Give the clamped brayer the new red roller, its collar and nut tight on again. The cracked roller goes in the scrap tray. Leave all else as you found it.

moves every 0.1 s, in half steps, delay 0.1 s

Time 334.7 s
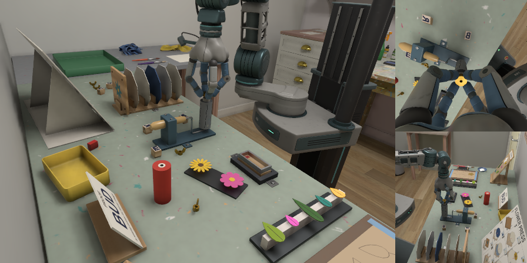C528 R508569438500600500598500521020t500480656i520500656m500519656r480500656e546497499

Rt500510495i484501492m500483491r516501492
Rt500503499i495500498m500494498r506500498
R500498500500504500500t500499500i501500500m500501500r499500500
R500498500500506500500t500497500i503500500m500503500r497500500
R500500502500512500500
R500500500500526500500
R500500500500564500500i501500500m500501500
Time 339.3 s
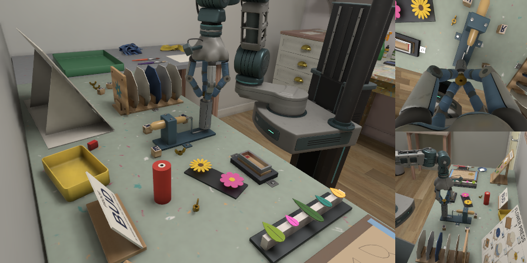C528 R508568438500600500467500594023t500478657i522500658m500520658r480500658e546498499

R500498500500378500500t500511495i485500492m500484492r516500492
R500498500500378500500t500510496r515500493
R500498500500378500500
R502498500500378500500
R502498500500380500500
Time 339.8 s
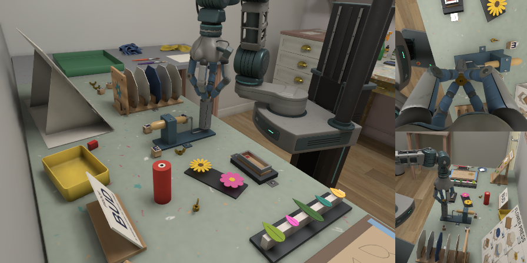C528 R508568438500600500401500511021t500479657i521500657m500520658r480500657e546497499

R502498500500380500500
R502498500500378500500
R502498500500378500500
R502498500502378500500
R502498502502378500500e498508500
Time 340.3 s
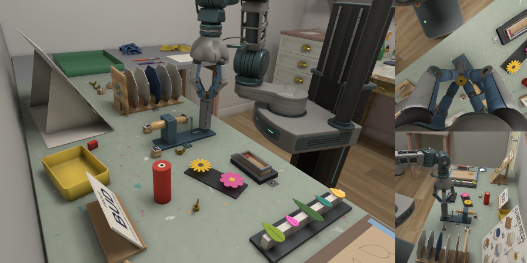C528 R508568438500600500447500415021t500479657i521500657m500520658r480500657e546497499

R502498502500380500500
R502498502500380500500
R502498502502378500500
R502498502502378500500
R502498502500378500500
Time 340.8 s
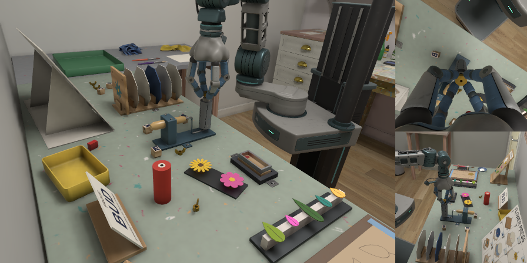C528 R508568438500600500554500416021t500480657i521500657m500520658r480500657e546498499

R500498502500380500500
R500498502500380500500
R500496502502378500500
R500496502500384500500
R500494502500416500500
